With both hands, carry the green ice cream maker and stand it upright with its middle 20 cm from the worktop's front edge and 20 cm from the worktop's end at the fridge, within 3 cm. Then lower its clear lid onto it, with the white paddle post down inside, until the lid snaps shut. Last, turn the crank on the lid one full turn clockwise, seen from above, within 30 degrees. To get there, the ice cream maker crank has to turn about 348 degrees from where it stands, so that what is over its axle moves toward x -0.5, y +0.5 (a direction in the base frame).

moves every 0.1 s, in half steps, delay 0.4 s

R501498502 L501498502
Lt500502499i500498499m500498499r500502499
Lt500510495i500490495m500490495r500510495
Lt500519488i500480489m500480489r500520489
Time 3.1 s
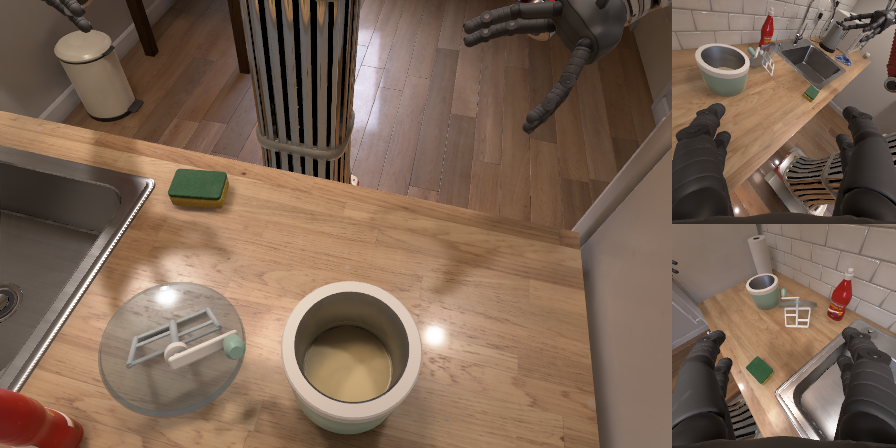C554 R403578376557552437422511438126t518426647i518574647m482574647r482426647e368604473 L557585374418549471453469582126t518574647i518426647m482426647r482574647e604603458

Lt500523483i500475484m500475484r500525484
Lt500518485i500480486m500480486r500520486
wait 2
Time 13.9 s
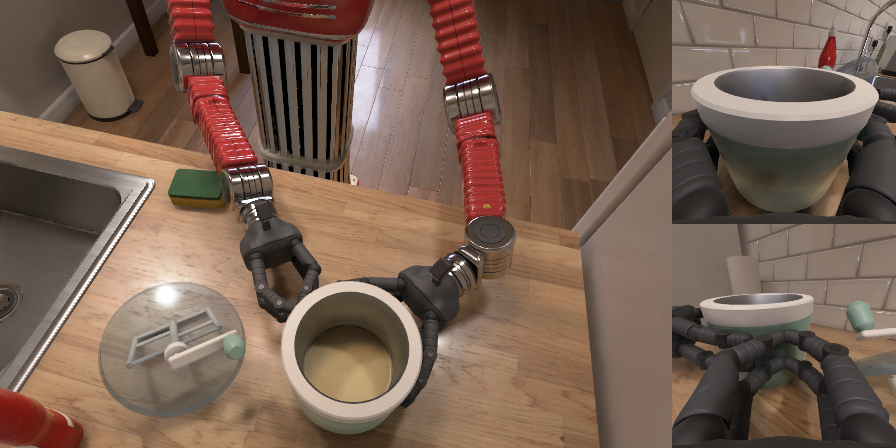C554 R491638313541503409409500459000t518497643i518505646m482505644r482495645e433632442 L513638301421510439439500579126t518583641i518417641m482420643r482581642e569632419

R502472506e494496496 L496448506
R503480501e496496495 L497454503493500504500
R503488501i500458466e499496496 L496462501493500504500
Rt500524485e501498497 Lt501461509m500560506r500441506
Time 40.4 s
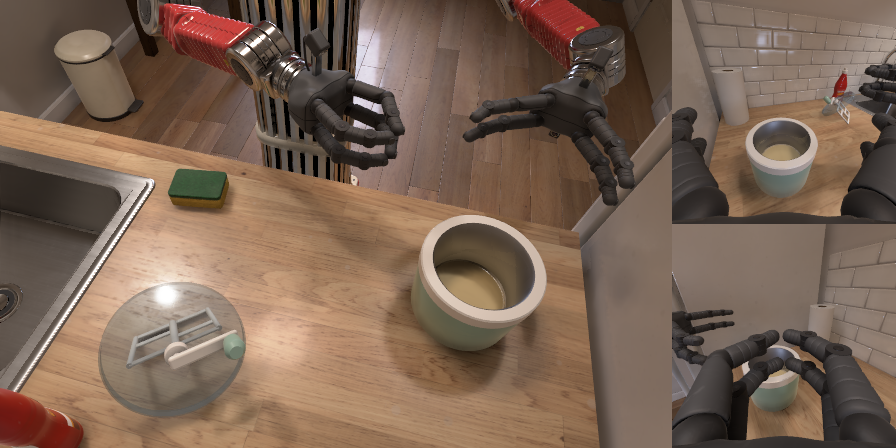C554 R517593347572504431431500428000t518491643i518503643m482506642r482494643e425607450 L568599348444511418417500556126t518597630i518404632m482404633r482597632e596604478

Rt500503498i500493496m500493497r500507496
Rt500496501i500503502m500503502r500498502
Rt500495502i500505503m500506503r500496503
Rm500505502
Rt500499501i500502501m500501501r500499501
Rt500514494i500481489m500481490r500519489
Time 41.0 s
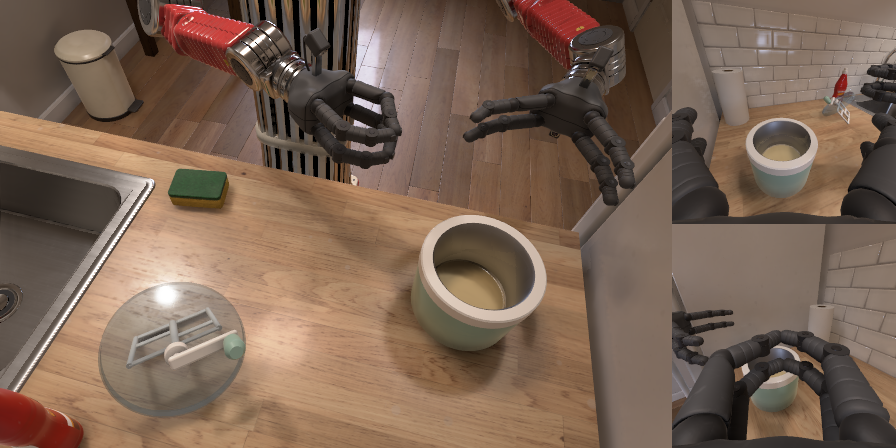C554 R517592347572504431431500428000t518491643i518503643m482506642r482493643e425607450 L568599348444511418417500556126t518597630i518404632m482404633r482597632e597604478

Rt500526486i500466475m500465477r500535476
Rt500529481i500463469m500462470r500538469
Rt500521487i500472479m500471480r500530479
Rt500513492i500480487m500480487r500521487
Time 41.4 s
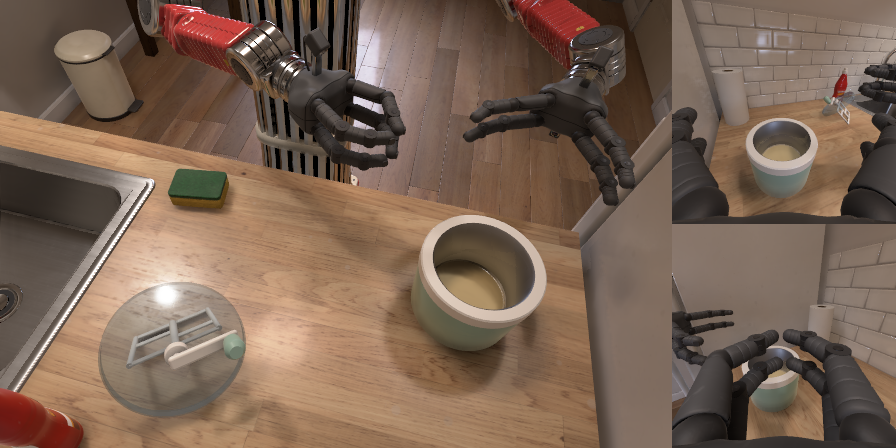C554 R517592347572504431431500428000t518490644i518504644m482507643r482493644e425607450 L568599348444511418417500556126t518597630i518404632m482404633r482597632e597604478

Rt500506496i500489494m500489494r500512493
Rt500499500i500498500m500498500r500503499
Rt500495502i500505503m500505502r500496502
Rr500496502
hold
Rt500513494i500483490m500483491r500518490
Rt500526485i500467475m500466477r500534476
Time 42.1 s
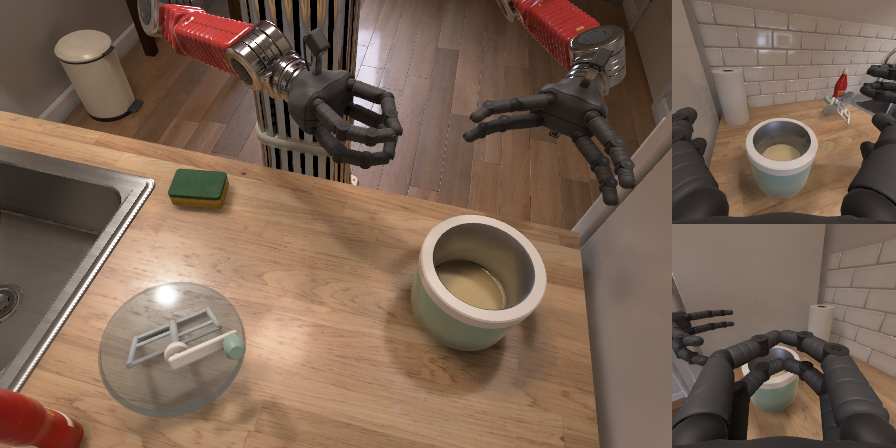C554 R517592347572504431431500428000t518490643i518503644m482506643r482493643e425607450 L568599348444511418417500556126t518597630i518404632m482404633r482597632e597604478

Rt500529482i500463469m500462471r500538470
Rt500520488i500473480m500471480r500529480
Rt500513492i500481487m500480487r500520487
Rt500506496i500489494m500489494r500511494
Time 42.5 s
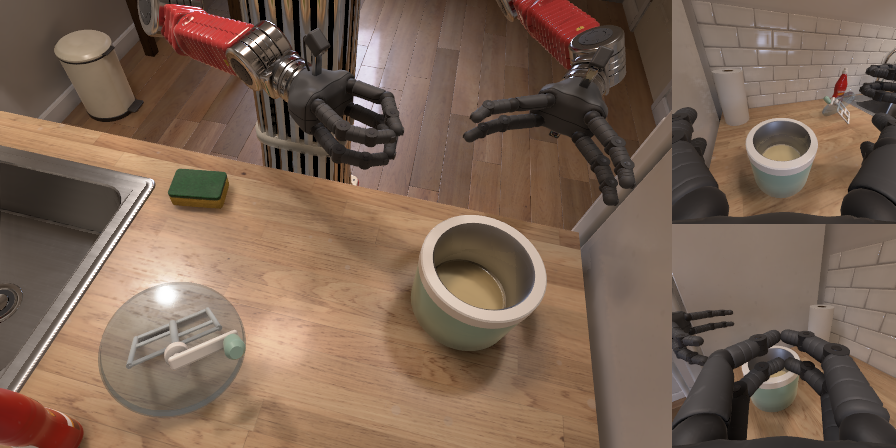C554 R517592347572504431431500428000t518493643i518502642m482505642r482495642e425607450 L568599348444511418417500556126t518597630i518404632m482404633r482597632e597604478

Rt500499500i500499500m500499500r500502500
Rt500495502i500506503m500505502r500495502
Rt500495502m500505502
Rt500497501r500497501
Rt500512494i500483490m500483491r500518491
Rt500526485i500466475m500466477r500534477
Rt500529482i500462469m500462470r500537470
Rt500522487i500470477m500469477r500531477
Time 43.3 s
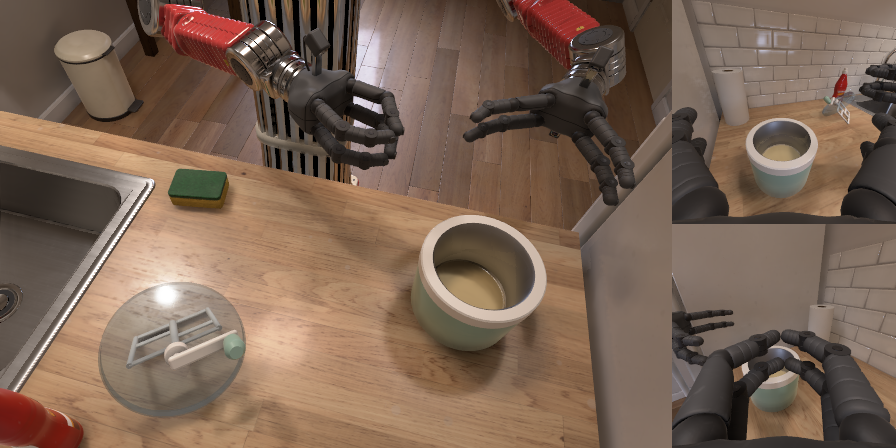C554 R517592347572504431431500428004t518487644i518507645m482509644r482491644e425607450 L568599348444511418417500556126t518597630i518404632m482404633r482597632e597604478

Rt500515491i500477485m500477485r500523485
Rt500509495i500486492m500486492r500514492
Rt500502499i500495498m500495498r500505498
Rt500495502i500505503m500505502r500496502
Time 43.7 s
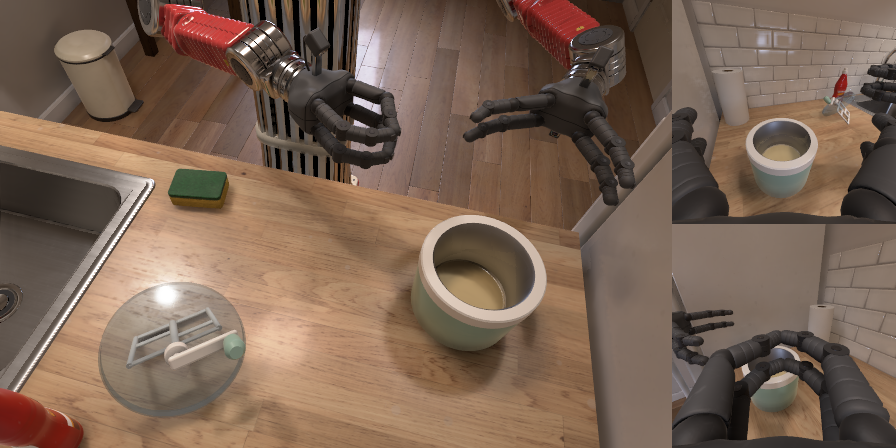C554 R517592347572504431431500428000t518492642i518503643m482505642r482495642e425607450 L568599348444511418417500556126t518597630i518404632m482404633r482597632e597604478

Rt500495502i500505503m500505502r500495502
Rt500496501m500504502
Rt500507497i500490495m500490496r500510495
Rt500521489i500472481m500471483r500529483
Rt500530481i500461467m500460469r500540469
Rt500523486i500469476m500468476r500532477
Rt500516491i500477485m500476484r500524485
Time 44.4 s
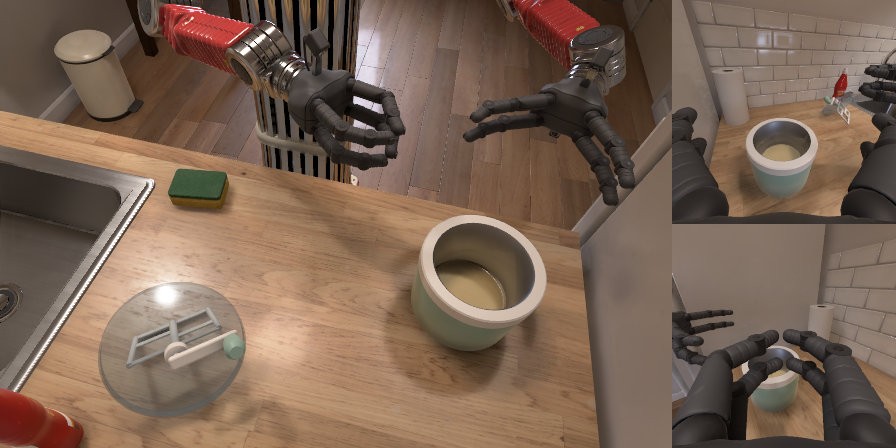C554 R517592347572504431431500428001t518488644i518506645m482508644r482492644e425607450 L568599348444511418417500556126t518597630i518404632m482404633r482597632e597604478

Rt500509495i500485492m500484491r500515492
Rt500502499i500495498m500494497r500506498
Rt500495502i500504502m500503502r500496502
Rt500495502i500505503m500504502r500495502
hold
Rt500507497i500491495m500490495r500510495
Rt500521489i500472481m500472482r500528482
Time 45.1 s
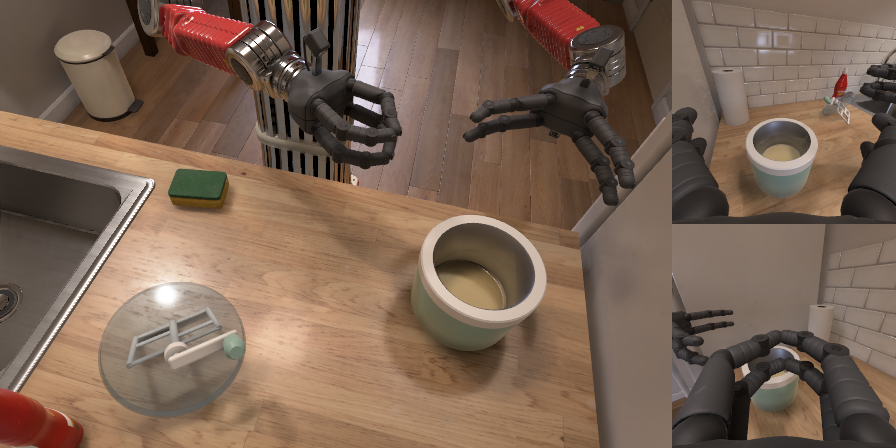C554 R517592347572504431431500428000t518490643i518503643m482507643r482494643e425607450 L568599348444511418417500556126t518597630i518404632m482404633r482597632e597604478

Rt500530481i500461467m500461469r500539469
Rt500524485i500468475m500466475r500533475
Rt500517490i500475483m500474483r500525484
R499498503t500510494i500484490m500483490r500517490 L498498501t500498502i500503502m500503502r500497502
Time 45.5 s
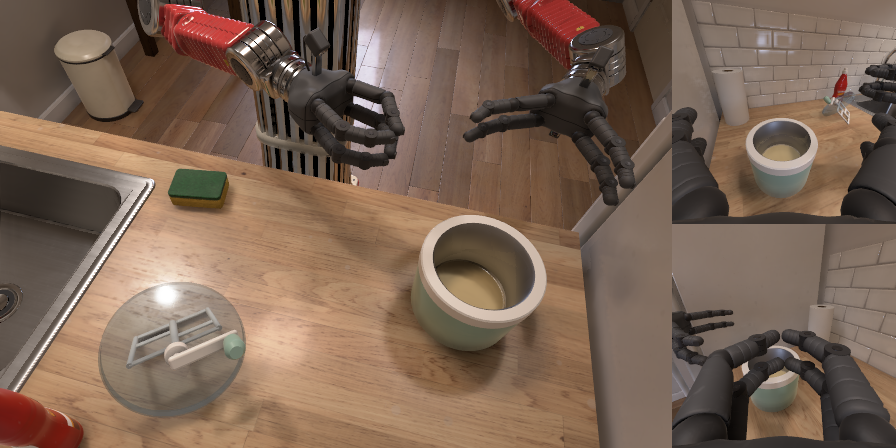C554 R517592347572504431431500428000t518491643i518502643m482506643r482495642e425607450 L568599348444511418417500556126t518597630i518404632m482404633r482597632e597604478

R494498506503500501500t500503498i500493496m500492496r500508496 L491498497503502501500t500495505i500507504m500507504r500493504
R485500511503502503500t500496501i500503501m500502501r500498501 L476498491506502504500t500491508i500510507m500510507r500490507
R473500520506502504500t500495502i500505503m500504502r500495503 L459498484511502507500t500489508i500511508m500511508r500489508
R463504527506500506500i500505503m500504502r500496502 L442500477516502509500t500489508i500511508m500511508r500489508
R449504536509500509500t500502500i500498500m500499500r500501500 L424500468522502514500t500489507i500512507m500512507r500488507
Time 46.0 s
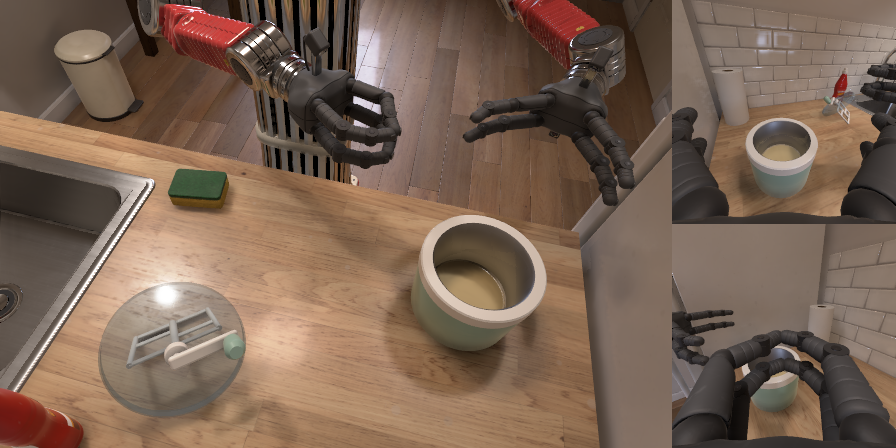C554 R517592347572504431431500428000t518492643i518503643m482506642r482495642e425607451 L567599348444511418417499556126t518595632i518406634m482406634r482594634e597604477

R442506540512502511500t500516492i500478487m500479488r500521487 L410502463525502517500t500489506i500512506m500512506r500488506
R437506544512502511500t500528484i500463472m500464474r500536474 L402502459527502516500t500490504i500512504m500512504r500488504e499494429
R435506547513502513500t500526483i500465471m500465472r500535472 L400502460527504516500t500492502i500511502m500511502r500489502e478506423
R435506547513500513500t500519489i500474481m500473482r500526482 L402502459528504516500t500495501i500510501m500510501r500490501e461516422
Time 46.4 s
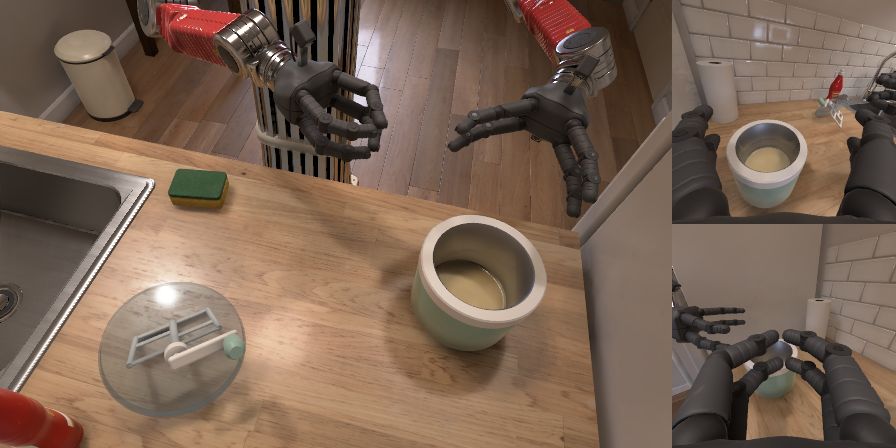C554 R508594354571512431430500429000t518489644i518505645m482508644r482492644e420611456 L553600342442516421419485556126t518580643i518421644m482421644r482580643e600602471

R435506547513500513500t500512493i500482488m500482489r500518489 L399504458529504518500t500496500i500509500m500510500r500490500
R435508545513502513500t500505497i500491495m500491495r500509496 L397504456529502518500t500495500i500510500m500510500r500490500
R437506544513502513500t500498501i500500501m500500501r500499501 L399502458527504518500t500493500i500511500m500511500r500490500
R439506544512500511500t500494502i500505503m500505503r500495503e442494523 L403500461527504516500t500491500i500511500m500511500r500489500
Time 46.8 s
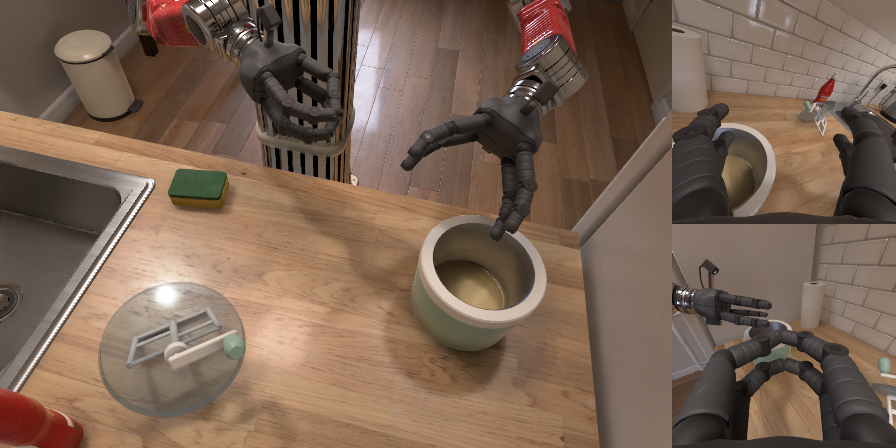C554 R497595362569523431429500429000t518493642i518502643m482505642r482496642e411614463 L536601334438523425423467554121t518570646i518433647m482433647r482567647e597602455

R439506544512500511500m500504502e440492522 L404504460527504516500t500490500i500511500m500511500r500489500
R440506541512502511500t500500499i500500499m500499499r500501499e446490522 L407506461526502515500t500490500i500511500m500511500r500488500
R446506541512502511500t500515492i500479487m500479487r500521488 L409512461524502515500t500491500i500511500m500511500r500488500
R456504534509500509500t500527484i500464472m500464474r500536474 L420520463519502513500t500491500i500512500m500511500r500488500
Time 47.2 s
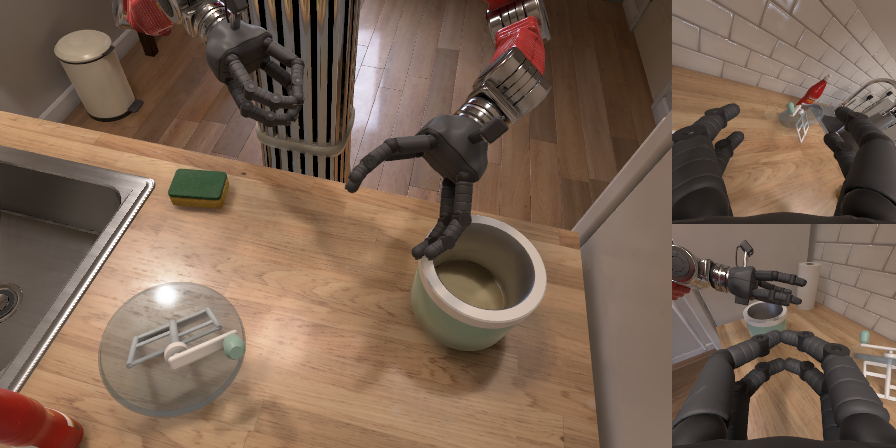C554 R483598371566535433428500430000t518490644i518504644m482507644r482493643e400614469 L515602325433529432429448548101t518562647i518445647m482446647r482555647e583606439

R468502523506500506500t500526484i500466472m500465473r500535473 L432534468513502508500t500491500i500512500m500512500r500488500
R480500515504500505500t500518490i500475482m500473482r500526482 L445546468508502506500t500491500i500512500m500512500r500488500
R491500509t500511494i500483489m500482489r500518489 L454556471505500503500t500491500i500511500m500511500r500489500e448504482
Rt500504498i500492496m500491496r500509496 L464560474t500491500i500505500m500505500r500495500e451504487
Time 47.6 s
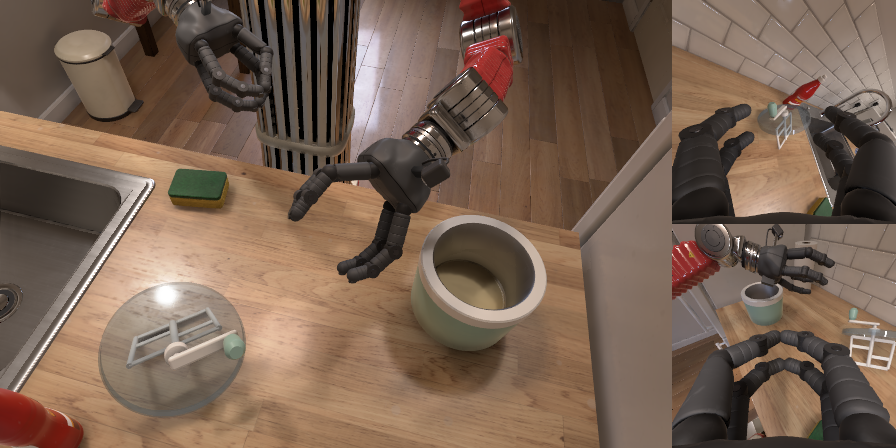C554 R472600379562544435428501431000t518492642i518502642m482505642r482495642e391612473 L496605317428533438436433539076t518550647i518458647m482459647r482541647e569606427

Rt500497501i500501501m500501501r500499501 L470558479t500490500i500504500m500504500r500496500e456502489
Rt500494502i500506503m500505503r500495503 L477548480t500489500
Rm500504502 L482538485t500498500i500505499m500505499r500496499
Rt500501500i500499500m500499499r500501499 L489524491t500489497i500519494m500519494r500481494
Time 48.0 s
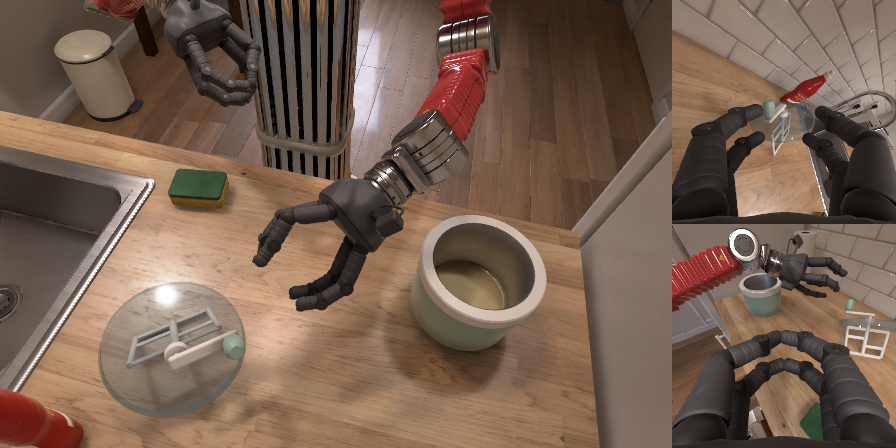C554 R469600381561547436428500431000t518492642i518503643m482505642r482495642e388611475 L486617311427533441438430536053t518539647i518471647m482471647r482529647e558606423

Rt500516492i500478487m500479487r500521487 L494512496t500498500i500501500m500500499r500499500
Rt500528484i500463472m500464474r500536473 L497504499t500495499i500503499m500503499r500497499
Rt500526484i500466472m500465474r500535473 Lt500501502i500490503m500490503r500510503
Rt500519489i500474481m500474482r500526482 Lt500500501
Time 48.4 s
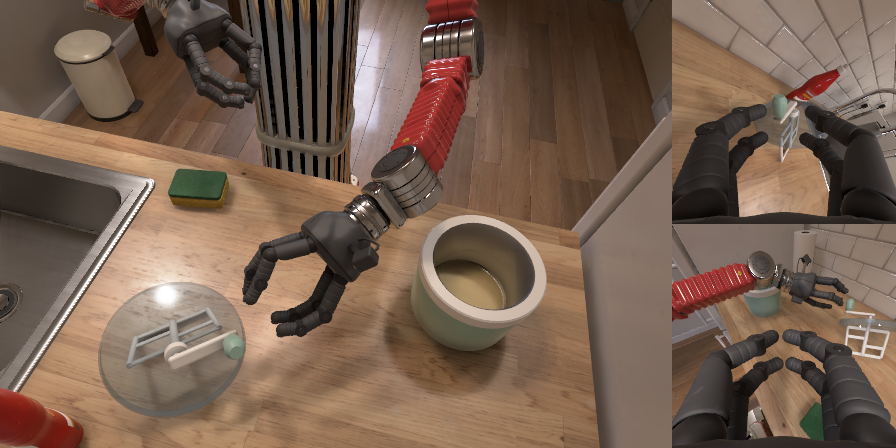C554 R469600381561547436428500431004t518487644i518507645m482509644r482491644e388611475 L482625308427533440438430536038t518531646i518477646m482477646r482523645e552606420

Rt500511494i500482489m500482490r500518490 Li500495501
Rt500505497i500491495m500491496r500509495
Rt500498501i500501501m500501501r500500501
Rt500495502i500505503m500505503r500495503
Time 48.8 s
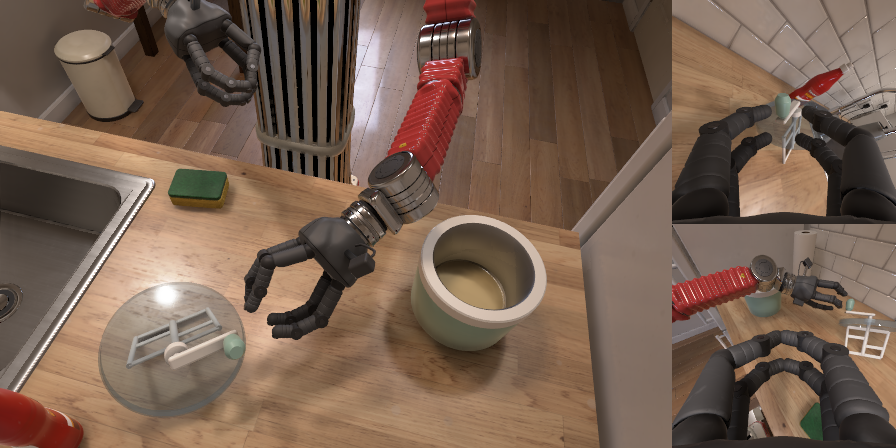C554 R469600381561547436428500431000t518493642i518502642m482505641r482495642e388611475 L482626307427533440438430536036t518527647i518475646m482475646r482525646e552605420

Rr500496502
Rt500501499i500498499m500497499r500503499
Rt500516492i500478486m500478487r500523487
Rt500528483i500464471m500463472r500537472
hold
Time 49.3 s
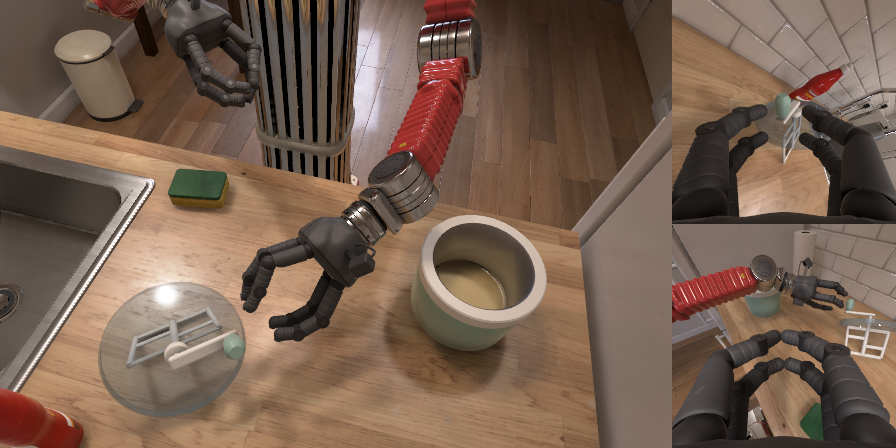C554 R469600381561547436428500431002t518488644i518506645m482509644r482491644e388611475 L482626307427533440438430536038t518527647i518473646m482473647r482527647e552605420

Rt500517489i500475482m500474482r500526482
Rt500510494i500484490m500483490r500517490
Rt500503498i500492496m500492496r500508496
Rt500496501i500502501m500502501r500498501
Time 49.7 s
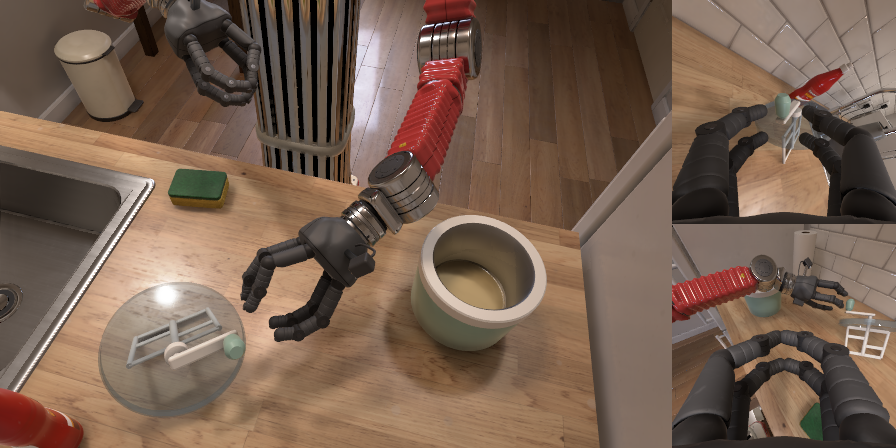C554 R469600381561547436428500431000t518492642i518503642m482505642r482495642e388611475 L482626307427533440438430536038t518527647i518473646m482473647r482527647e552605420

Rt500494502i500506503m500505502r500495502
Rm500504502r500496502
Rt500503500i500497499m500497499r500503499
Rt500518492i500477486m500477487r500522487
Rt500529484i500462471m500463473r500537473
Rt500525484i500467473m500466474r500534474
Rt500518489i500475482m500475483r500526483
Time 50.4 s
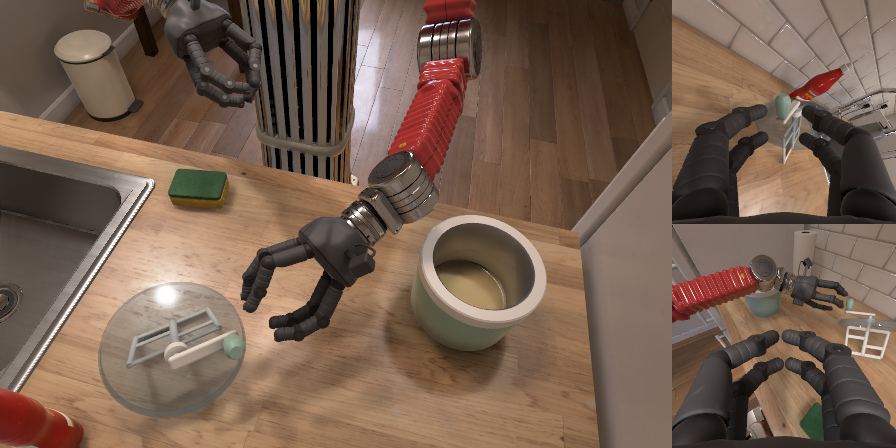C554 R469600381561547436428500431005t518487644i518507645m482509644r482491644e388611475 L482626307427533440438430536038t518527647i518473646m482473647r482527647e552605420

Rt500511494i500483490m500483490r500517490
Rt500504498i500492496m500492496r500508496
Rt500497501i500501501m500502501r500498501
Rt500494502i500505503m500505503r500495503
Rr500496502
Rt500502498i500496498m500495498r500505498
Rt500518491i500477485m500476485r500524485
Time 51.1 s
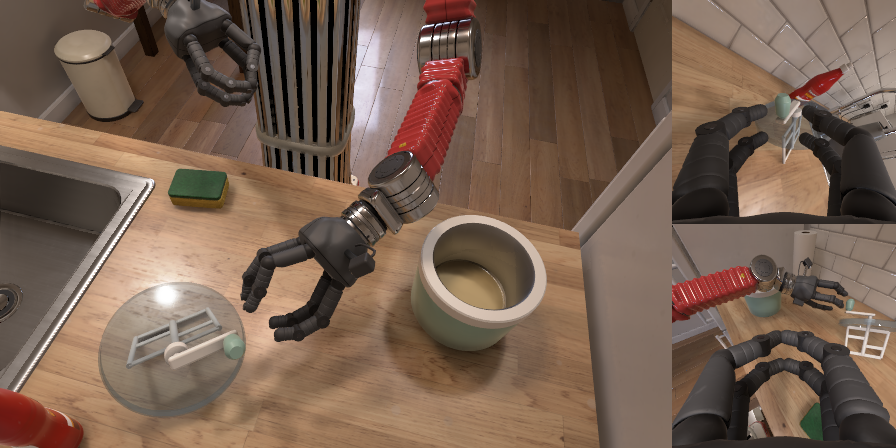C554 R469600381561547436428500431000t518492643i518503643m482505642r482494642e388611475 L482626307427533440438430536038t518527647i518473646m482473647r482527647e552605420

Rt500529482i500463469m500462470r500538471
Ri500466471r500535471
Rt500518489i500474481m500473481r500527481
Rt500512493i500482488m500481488r500519488
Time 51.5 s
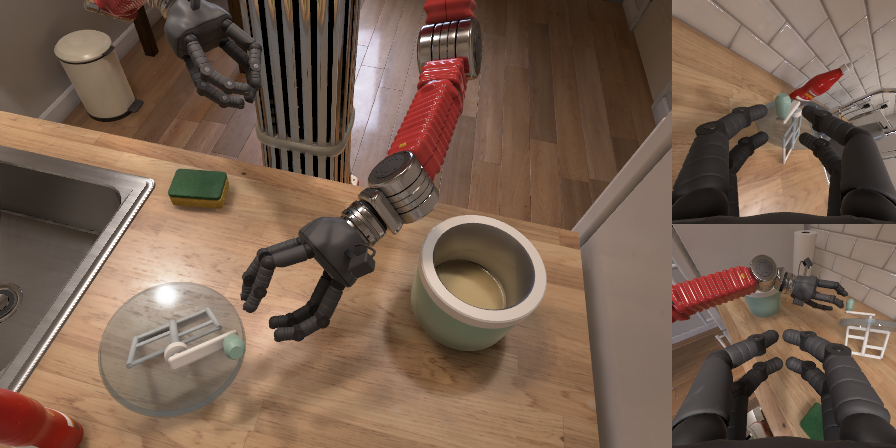C554 R469600381561547436428500431000t518489643i518504644m482507643r482493643e388611475 L482626307427533440438430536038t518527647i518473646m482473647r482527647e552605420

Rt500505497i500490495m500489495r500510495
Rt500498500i500500501m500499500r500501500
Rt500494502i500506503m500505503r500495503 L498498501
L495500497
L486504490
Rt500513494i500483490m500482490r500517490 L480508484t500499500m500501500r500499500
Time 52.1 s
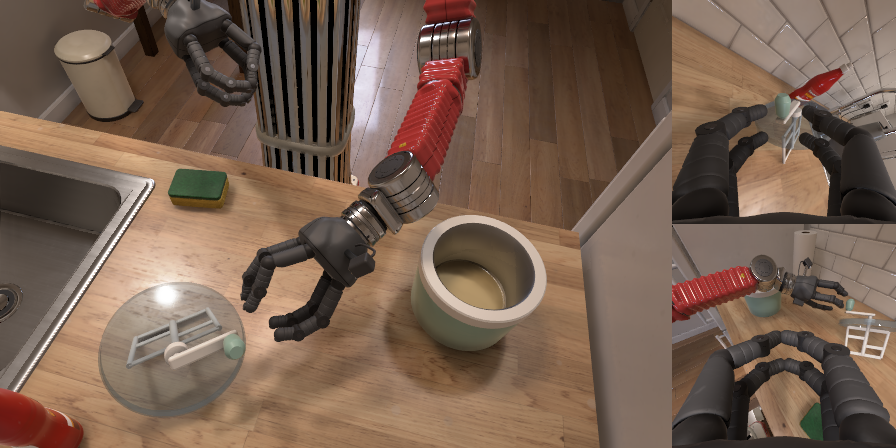C554 R469600381561547436428500431000t518491642i518503643m482506642r482494642e388611475 L482626307427533440438430536038t518527647i518473646m482473647r482527647e552605420

Rt500526486i500466475m500466476r500534476 L477510480t500497499i500503499m500504499r500497499
Rt500529482i500462469m500462470r500537470 L475510481t500493498i500509498m500510498r500490498
Rt500522486i500469476m500468476r500531477 L477508480t500499500i500501500m500501500r500499500
Rt500515491i500476484m500476484r500523485 L480508484
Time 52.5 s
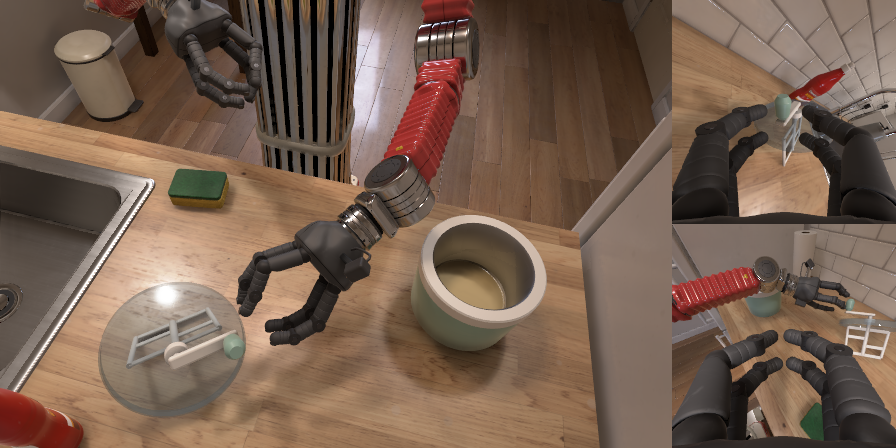C554 R469600381561547436428500431000t518489643i518505644m482507643r482493643e388611475 L479627305427533440438430536038t518527647i518473646m482473647r482527647e549604418

Rt500509495i500485491m500485491r500515492 L485504488m500495501
Rt500502499i500494498m500494497r500506498 L491500492
Rt500495502i500504503m500503502r500496503 L495500497
Rt500494502i500506503m500504502r500495503
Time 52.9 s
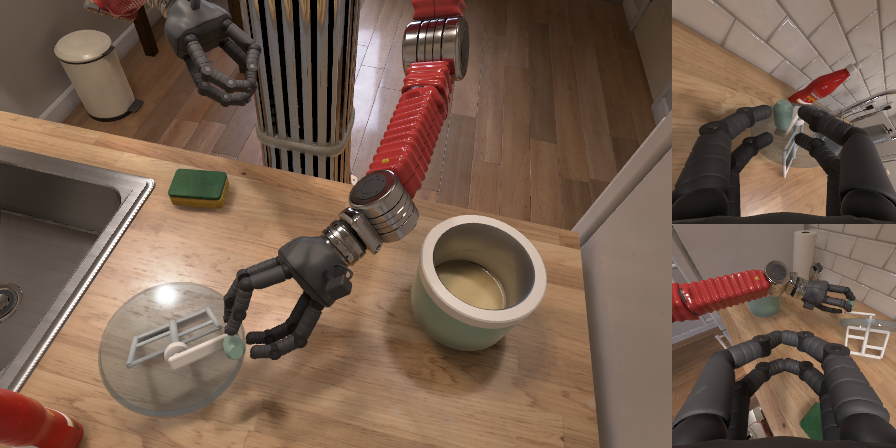C554 R469600381561547436428500431000t518493641i518503642m482505642r482495641e388611475 L474630301427533440438430536031t518524646i518477646m482477646r482523646e543601414

hold
Rt500506498i500492496m500492496r500508496
Rt500520490i500473483m500473484r500527483 Lt500496500i500503500m500504500r500496500
Rt500530482i500461468m500461470r500539469 Lt500495500i500504500m500505500r500495500
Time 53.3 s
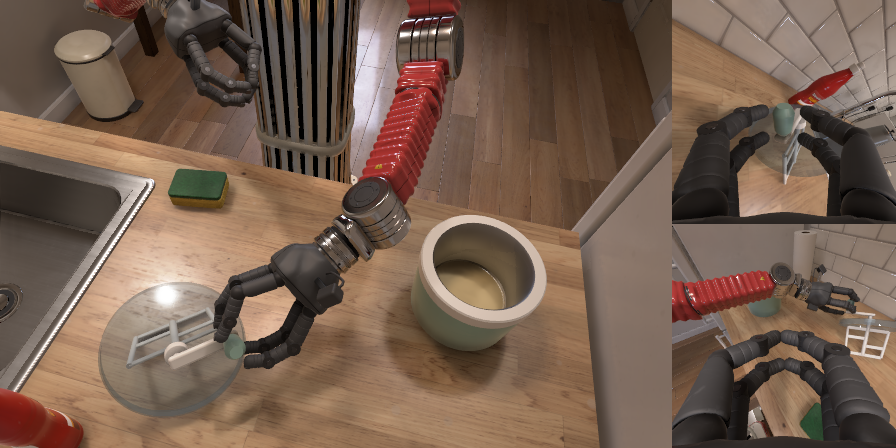C554 R469600381561547436428500431001t518489643i518505644m482508644r482492644e388611475 L473631300427533440438430536034t518525647i518475646m482475647r482525646e541600413

Rt500523486i500468476m500467476r500533476 Lt500495500m500505500
Rt500516491i500476484m500476484r500525484 Lt500495500i500504500m500505500r500495500
Rt500509495i500485491m500484491r500517491 Lt500495500i500504500m500505500r500495500
Rt500503499i500494497m500493497r500507497 Lt500495500i500504500m500505500r500495500
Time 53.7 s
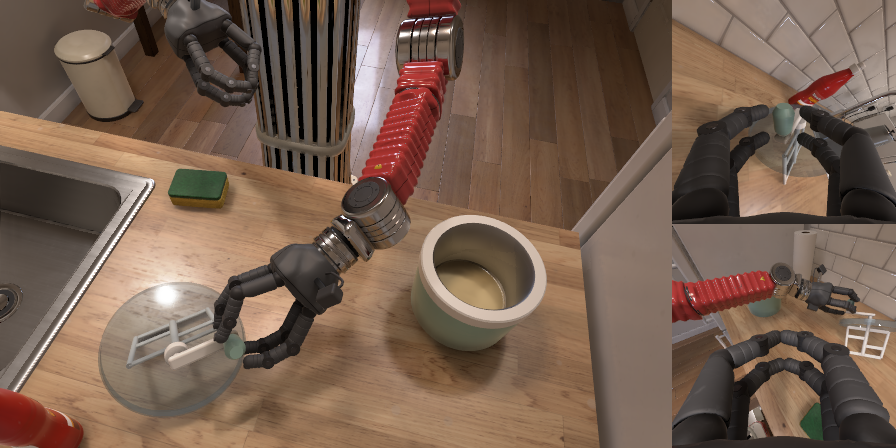C554 R469600381561547436428500431000t518492642i518502642m482505642r482495642e388611475 L473631300427533440438430536029t518522647i518477646m482477647r482523647e541600413

Rt500496502i500504503m500503502r500497502 Lt500500499i500501500m500500499r500495500
Rt500495502i500505503m500505502r500496502 Lt500500499i500499500m500500499r500495500
Lr500495500
Rt500505498i500492496m500492497r500509496 Lt500498499i500502499m500503499r500499499
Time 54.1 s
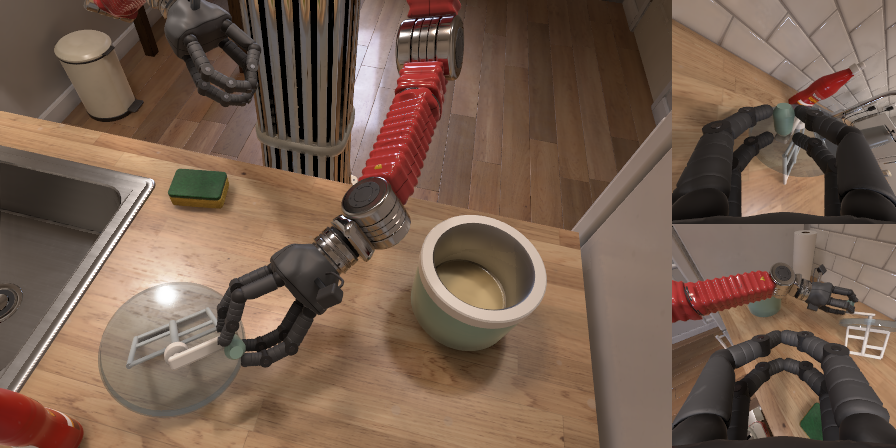C554 R469600381561547436428500431000t518492642i518503643m482505642r482495643e388611475 L473631300427533440438430536022t518518647i518480646m482480647r482517647e541600413

Rt500520490i500474483m500473484r500527484 Lt500485494i500522491m500522491r500480490
Rt500530481i500461468m500461470r500539469 Lt500473487i500538480m500539480r500465478
Rt500524485i500468475m500466475r500533475 Lt500467481i500545471m500546470r500457468
Rt500516490i500476483m500475483r500525483 Li500543472m500544471r500457469
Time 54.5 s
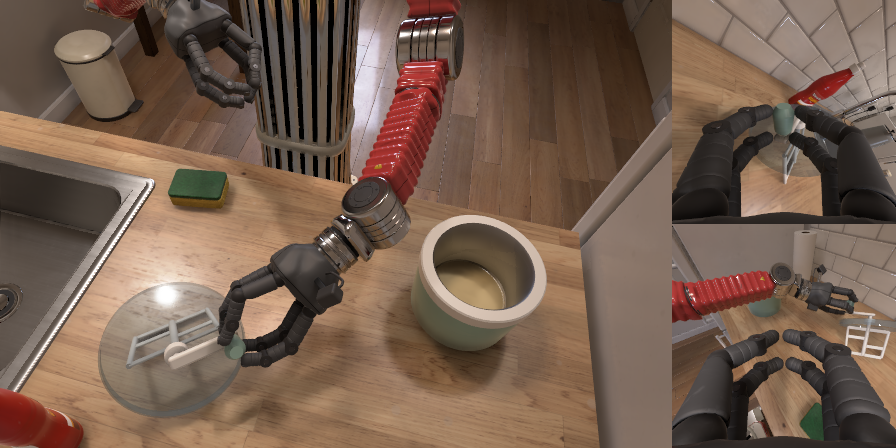C554 R469600381561547436428500431001t518488644i518506645m482508644r482492644e388611475 L473630300427533440438430536023t518519646i518479647m482479647r482514647e541600413

Rt500509495i500484491m500483491r500516491 L501498502500500500500i500542473m500543472
Rt500503498i500494497m500493496r500507496
Rt500496501i500504502m500503501r500497501
Rt500495502i500506503m500504502r500496502
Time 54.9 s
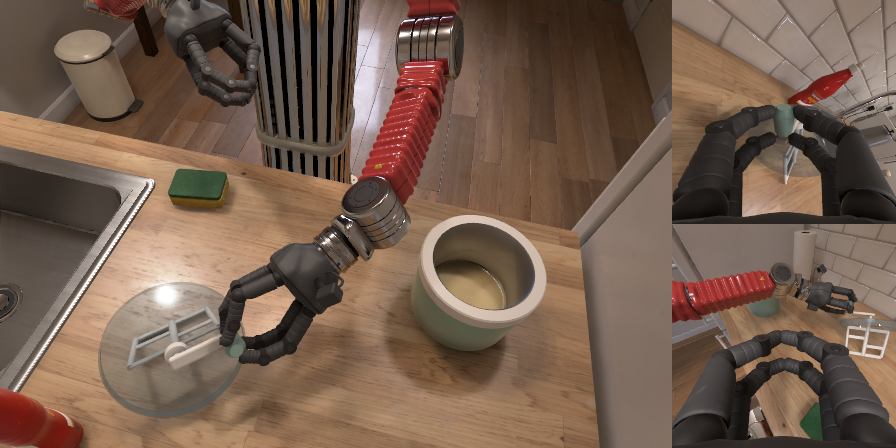C554 R469600381561547436428500431000t518493642i518502643m482505642r482496642e388611475 L473630300427533440438430537016t519516645i518483645m482484646r482513645e541600413

Lt500470483i500541474m500542473r500458470
Rt500507497i500491495m500491495r500508495 Lt500475487i500534482m500535480r500464478
Rt500521489i500472481m500473482r500527482
Rt500530481i500461467m500462469r500538469 Lt499472485i500538478m500539476r500460474
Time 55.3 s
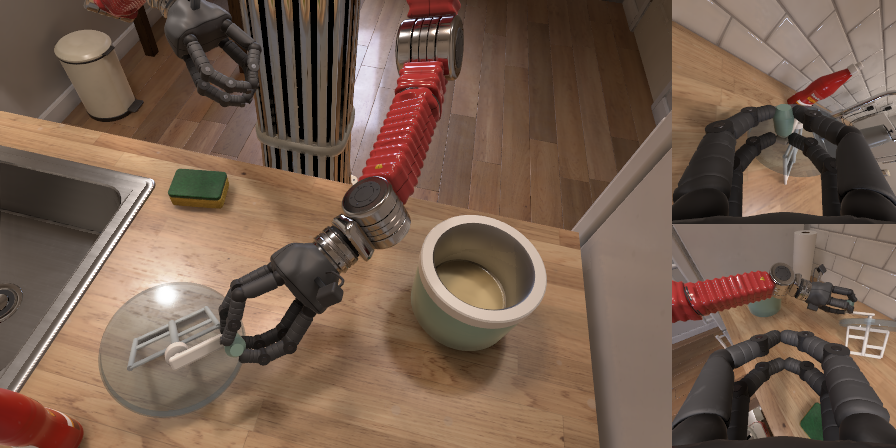C554 R469600381561547436428500431000t518489643i518505644m482508644r482493644e388611475 L473630300427533440439430537016t519515645i518483645m482483646r482513645e541600413

Rt500522487i500469477m500469478r500531478 Lt499469482i500542474m500543472r500457469
Rt500515491i500477485m500478486r500522486
Rt500508496i500486493m500486493r500514493
Rt500501499i500495498m500496498r500504498
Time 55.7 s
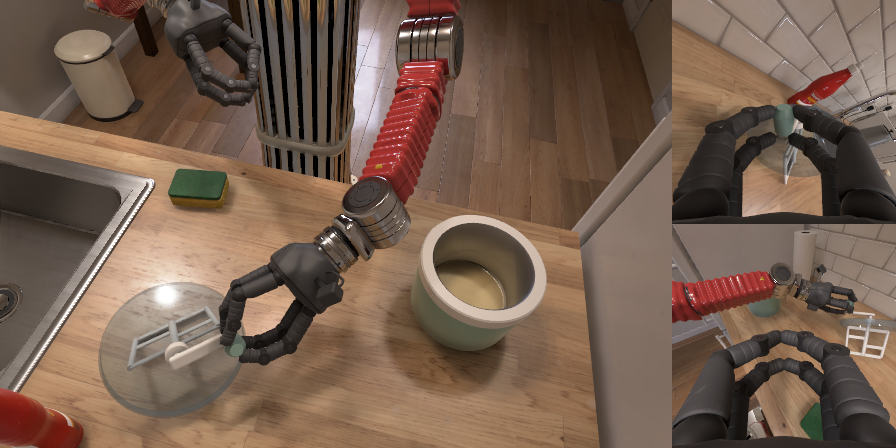C554 R469600381561547436428500431000t518493642i518502642m482505641r482495641e388611475 L473630300427533440439430537016t519516645i518483645m482483646r482513646e541600413

Rt500494502i500505503m500505503r500495503
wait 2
Rt500509496i500488494m500488494r500512494
Rt500523488i500470480m500470481r500530481
Rt500530481i500461468m500461469r500539469
Rt500522487i500470477m500469478r500532478
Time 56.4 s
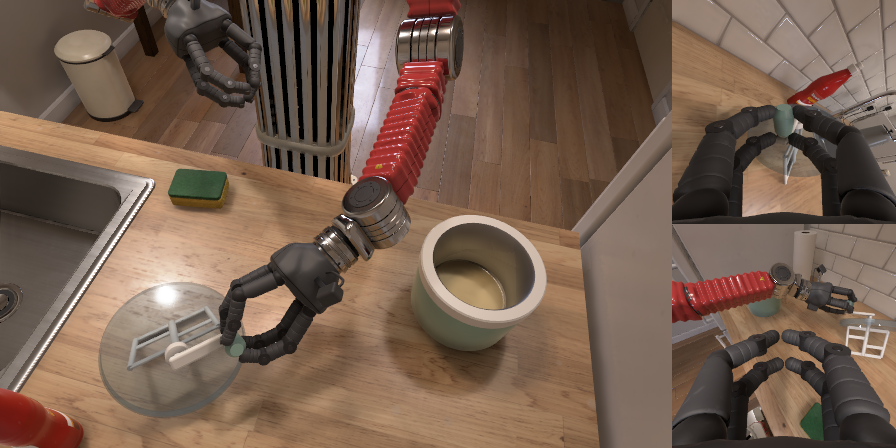C554 R469600381561547436428500431004t518487644i518507645m482509644r482491644e388611475 L473630300427533440439430537016t519515645i518483645m482483646r482513645e541600413

Rt500515492i500477485m500477486r500523486
Rt500508495i500486491m500486492r500514492
Rt500501499i500495498m500495498r500505498
Rt500495502i500505502m500504502r500496502
Rt500495502m500504502r500496502
